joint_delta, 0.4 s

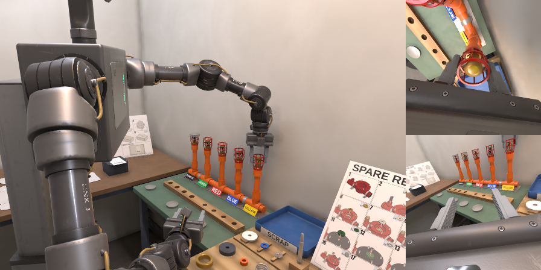R joints 9 36 -67 103 -2 18 -159, 333 -3 186, 31 95 0, 95 -31 0, 66. L joints 92 20 -126 51 -62 22 -153, 659 326 240, 0 0 -100, 99 -16 0, 49. Torso joints 902. Base. Camera 268 -837 668, 12 96 -25, 99 -12 1

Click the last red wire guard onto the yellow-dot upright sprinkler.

R500500500499500500500500 L499503503509503490506515 B500500500
